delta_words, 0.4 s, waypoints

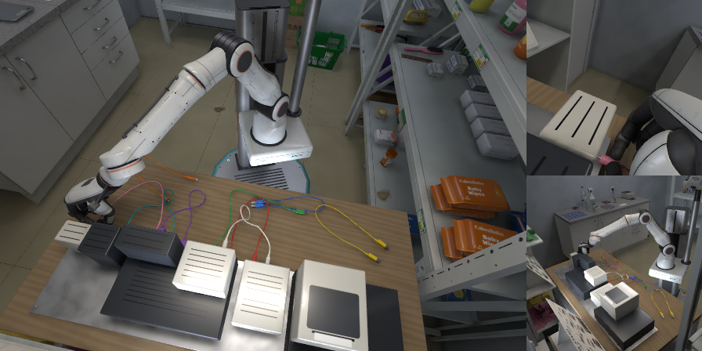R -475 779 331, -6 95 -30, -98 0 19, 0, tips 24 53 154, 27 78 157, 9 64 89, -15 61 79, -31 59 72. Base. Camera 810, 5 82 57, 100 -5 0

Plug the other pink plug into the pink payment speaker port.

R left 1 near 6 tipnear 1 open 1t505526484i505475483m500500500r500500500l501500500 B500500500
